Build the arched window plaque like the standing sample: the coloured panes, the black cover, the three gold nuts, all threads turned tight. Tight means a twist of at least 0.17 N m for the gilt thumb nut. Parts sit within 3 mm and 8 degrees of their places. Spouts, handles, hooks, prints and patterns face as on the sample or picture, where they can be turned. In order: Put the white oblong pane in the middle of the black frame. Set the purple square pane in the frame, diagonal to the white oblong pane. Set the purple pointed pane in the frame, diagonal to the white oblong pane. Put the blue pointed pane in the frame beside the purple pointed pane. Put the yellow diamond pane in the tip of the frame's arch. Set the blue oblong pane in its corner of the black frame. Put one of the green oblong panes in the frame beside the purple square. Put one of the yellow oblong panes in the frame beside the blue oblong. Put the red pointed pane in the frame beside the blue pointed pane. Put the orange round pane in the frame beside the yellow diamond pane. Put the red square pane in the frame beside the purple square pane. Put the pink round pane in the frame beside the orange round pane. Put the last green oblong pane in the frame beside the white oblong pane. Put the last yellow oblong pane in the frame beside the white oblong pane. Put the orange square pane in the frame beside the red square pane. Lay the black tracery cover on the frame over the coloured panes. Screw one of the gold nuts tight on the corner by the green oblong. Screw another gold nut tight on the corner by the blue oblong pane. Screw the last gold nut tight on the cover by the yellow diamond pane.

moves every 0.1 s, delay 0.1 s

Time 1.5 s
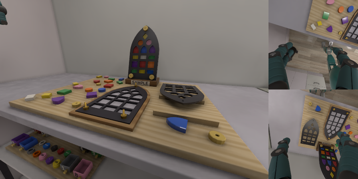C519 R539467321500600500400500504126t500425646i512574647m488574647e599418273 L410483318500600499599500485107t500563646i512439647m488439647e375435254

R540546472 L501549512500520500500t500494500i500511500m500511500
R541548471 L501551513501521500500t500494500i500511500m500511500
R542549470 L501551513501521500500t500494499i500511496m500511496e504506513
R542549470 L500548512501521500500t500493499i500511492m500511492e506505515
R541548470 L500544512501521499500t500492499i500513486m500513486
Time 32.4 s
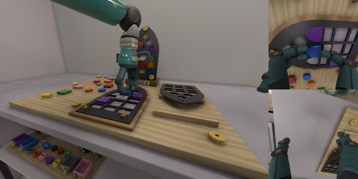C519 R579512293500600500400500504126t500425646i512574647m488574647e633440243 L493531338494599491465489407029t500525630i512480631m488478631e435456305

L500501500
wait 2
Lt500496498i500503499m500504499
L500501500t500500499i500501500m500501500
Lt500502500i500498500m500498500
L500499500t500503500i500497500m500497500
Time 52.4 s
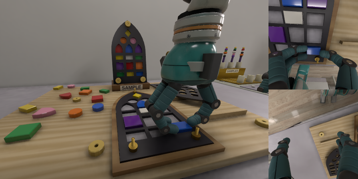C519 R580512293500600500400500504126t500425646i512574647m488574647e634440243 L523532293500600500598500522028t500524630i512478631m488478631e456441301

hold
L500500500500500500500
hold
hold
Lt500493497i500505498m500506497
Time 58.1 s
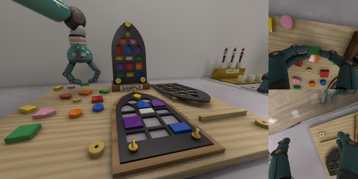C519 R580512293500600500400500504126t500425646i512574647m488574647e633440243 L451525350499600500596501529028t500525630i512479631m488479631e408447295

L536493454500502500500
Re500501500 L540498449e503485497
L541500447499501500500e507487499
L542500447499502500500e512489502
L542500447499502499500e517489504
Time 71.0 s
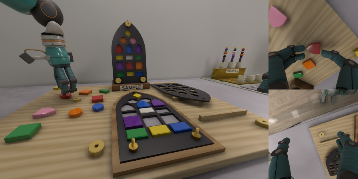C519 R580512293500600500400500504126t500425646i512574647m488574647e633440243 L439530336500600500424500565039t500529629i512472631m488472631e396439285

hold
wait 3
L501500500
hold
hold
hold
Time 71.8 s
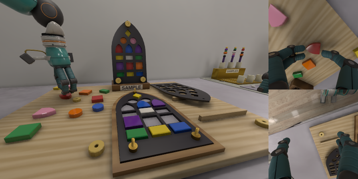C519 R580512293500600500400500504126t500425646i512574647m488574647e633439243 L439530336500600500424500565039t500529629i512472631m488472631e396439285

L499504500
L499509500
L499510500499500501500
L500507500
L500503499500500500500
L500501499
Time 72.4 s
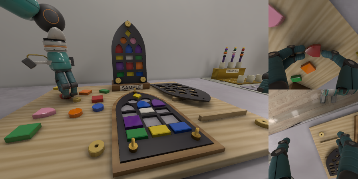C519 R580512293500600500400500504126t500425646i512574647m488574647e633439243 L439534336499600499424500566039t500529629i512472631m488472631e397441286

hold
hold
Lt500495500i500505500m500505500
hold
Lt500495500i500505500m500505500
Li500505500m500505500
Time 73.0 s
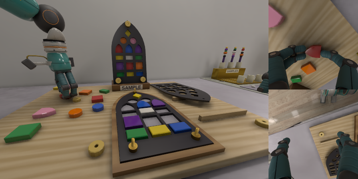C519 R580512293500600500400500504126t500425646i512574647m488574647e633439243 L439534335499600500424500565031t500525629i512476631m488476631e397441286

Lt500503500i500505500m500501500
Lt500501499i500502499m500502499
Lt500497498i500503498m500503498
Lt500495498m500504498
hold
L500498500t500494498i500504499m500506498
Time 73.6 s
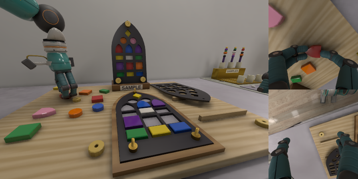C519 R580512293500600500400500504126t500425646i512574647m488574647e633439243 L439534335499600500424500565029t500525629i512479630m488478631e397441286

L500495500t500493498
L500490500
L502484499500504500500m500507498
L506478498500510500500
L511479496500520500500i500505497m500507497
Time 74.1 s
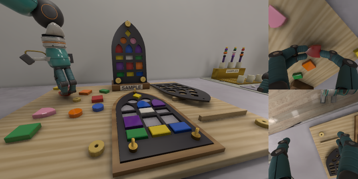C519 R580512293500600500400500504126t500425646i512574647m488574647e633439243 L440529335500600500427500569029t500525629i512479631m488478631e396438284

L516487495500531500500t500493497e505494501
L520494493500539500500e507497504
L522498491500543500500t500492497m500508497e508500506
L523499491500545500500t500492496i500506497e509501507
L524500491500545500500e511501508
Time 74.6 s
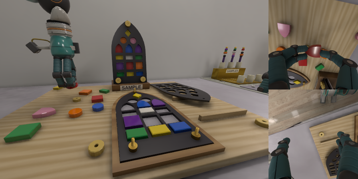C519 R580512293500600501400500504126t500425646i512574647m488574647e633439243 L451523331499600500493500600029t500525630i512479631m488478631e399437286

L523501491500545500500
L523500491500545500500
L523500491500545500500
L523500491500545500500
L523500491500545500500e514500508
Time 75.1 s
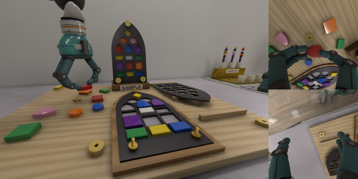C519 R580512293500600500400500504126t500425646i512574647m488574647e634439243 L462523327499600500564500577029t500525630i512479631m488478631e405439291

L523500491500545500500
L523500492500545500500
L523501491499545500500
L524500491499545500500
L524500491500545499500e514503507
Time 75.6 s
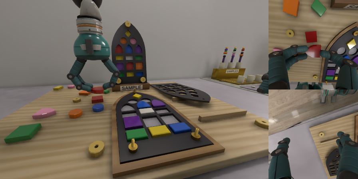C519 R580512293500600500400500504126t500425646i512574647m488574647e633439243 L476524322499600500600501495029t500525630i512479631m488478631e412441295

L523500491500545499500e516502507
L523499491500546500500e517502508
L523500491500545500500e517504507
L523499491500545500500
L521501492500542500500
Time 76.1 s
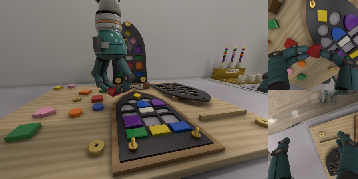C519 R580512293500600500400500504126t500425646i512574647m488574647e634440243 L488523318499600500568501427029t500525630i512479631m488478631e421442299

L519504493500537499500
L514509495500527500500
L508514497500516500500
L504515499500507500500
L501512499
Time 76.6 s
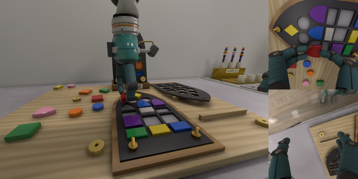C519 R580512293500600501400500504126t500425646i512574647m488574647e633439243 L496528315499600500523501403029t500525630i512479631m488478631e427447302

L500507500500501500500
hold
hold
hold
L500501499499500499500
L499502499498501499500
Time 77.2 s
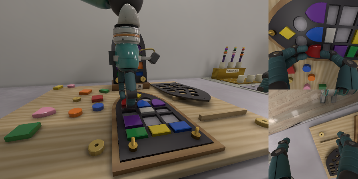C519 R580512293500600501400500504126t500425646i512574647m488574647e634439243 L496530315499600500522500402029t500525630i512479631m488478631e427448302

L499505500499501500500
L500506500e502499500
hold
L500501500
hold
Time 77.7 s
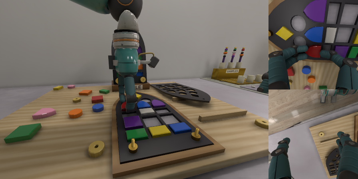C519 R580513293500600500400500504126t500425646i512574647m488574647e633440243 L496533315499600499521499402029t500525630i512479631m488478631e427449302

hold
Lt500493497i500504498m500506497
L500500500t500498499i500501499m500502499
Lt500501500i500499500m500499500
L500499500t500503500i500498500m500498500
L500494500t500504500i500496500m500496500
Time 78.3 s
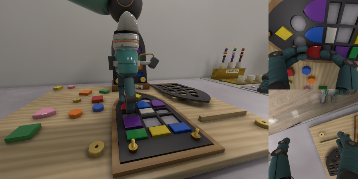C519 R580512293500600500400500504126t500425646i512574647m488574647e633439243 L496533315499600499521499402032t500526630i512478631m488477631e427449302

L500489500t500503500i500495500
L497483500500498500500t500501500
L491479499500495500500
L479483495500488500500t500499500
L466492493500480500500
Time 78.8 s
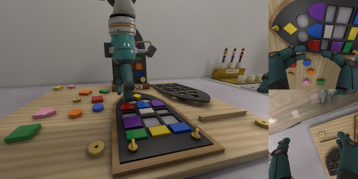C519 R580512293500600501400500504126t500425646i512574647m488574647e633439243 L489524313500600499534499406037t500528629i512474631m488474631e421445300

L454500491500473501500
Re500501500 L448505490500470501500e456494479
L453511490500472500500e461497479
L461515492500476500500
L474513495500484501500
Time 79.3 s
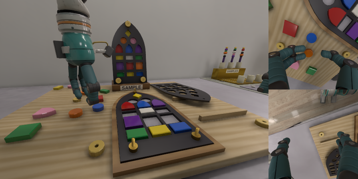C519 R580512293500600501400500504126t500425646i512574647m488574647e633439243 L467528309500600500572500431036t500527629i512474631m488474631e400443289

L486510497500492501500
hold
L499501500
L500500500500500500500
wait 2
L500504501
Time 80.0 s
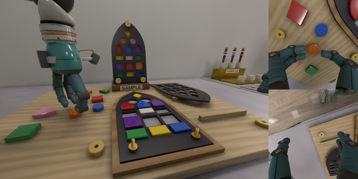C519 R580512293500600500400500504126t500425646i512574647m488574647e633439243 L463531308500600500577500436036t500527629i512474631m488474631e398444288

L499508500500500501500
L499509500
L500507500
L500504500
hold
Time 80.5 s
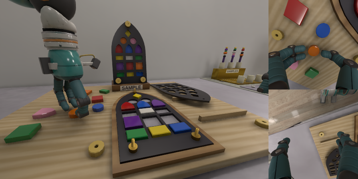C519 R580512293500600500400500504126t500425646i512574647m488574647e633439243 L463534308499600500577501436036t500527629i512474631m488474631e398446289

L500500500
hold
Lt500496500i500504500m500505500
Lt500495500i500505500
Li500505500m500506500
Lt500497500i500505500m500506499
Lt500498500i500505500m500506500
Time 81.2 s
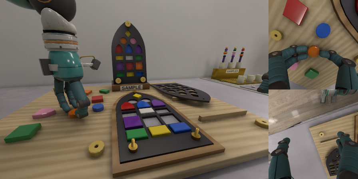C519 R580512293500600500400500504126t500425646i512574647m488574647e633439243 L463534308499600500577501436025t500522630i512480631m488481631e398446289

Lt500498500i500505500m500505500
Lt500502500i500505500m500500499
Lt500500499i500501500m500501499
Lt500497498i500502498m500503498
Lt500494497i500503497m500505498
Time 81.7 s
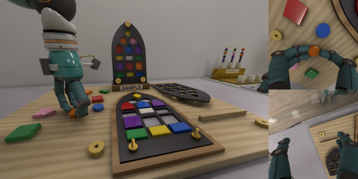C519 R580512293500600500400500504126t500425646i512574647m488574647e633439243 L463534308499600500577501436023t500523629i512483631m488483630e398446289

Lt500495498i500503498
L500499500
L500497500
L500492500t500493498i500505499m500506498
L502488501500499500500
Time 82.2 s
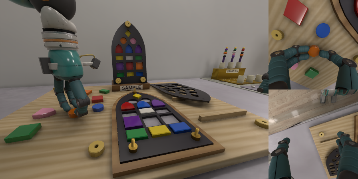C519 R580512293500600500400500504126t500425646i512574647m488574647e633439243 L463532308499600500577501436022t500522630i512483631m488483631e398445288

L509482504500496500500t500493497i500505498m500507498
L517478508500491500500m500507497
L531482514500484500500e527489513
L542490519500478500500e540494520
L550497523500475500500t500492496e548498522
